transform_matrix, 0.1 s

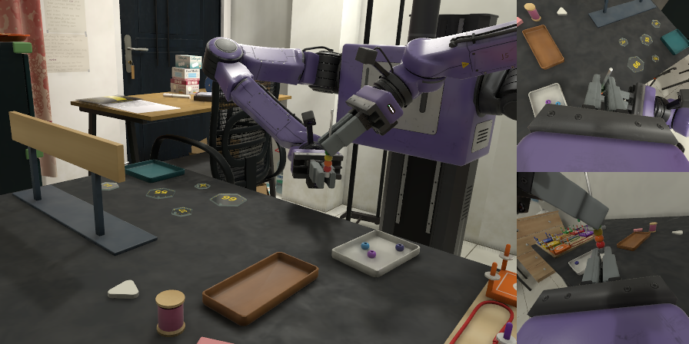R 458 45 86, 68 73 0, 73 -68 0, 9. L 464 51 151, 60 -45 -66, -58 -81 2, 13. Camera 1087 475 320, -70 -66 -29, -70 72 4
right matrix: -0.005 0.730 0.684 0.458 0.001 -0.684 0.730 0.045 1.000 0.004 0.003 0.086; gripper: 0.009
left matrix: 0.546 -0.585 0.600 0.464 -0.372 -0.811 -0.452 0.051 0.751 0.023 -0.660 0.151; gripper: 0.013

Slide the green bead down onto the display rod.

right matrix: -0.005 0.730 0.684 0.457 0.000 -0.684 0.730 0.045 1.000 0.004 0.003 0.086; gripper: 0.000
left matrix: 0.546 -0.585 0.600 0.464 -0.372 -0.811 -0.451 0.051 0.750 0.023 -0.661 0.151; gripper: 0.028
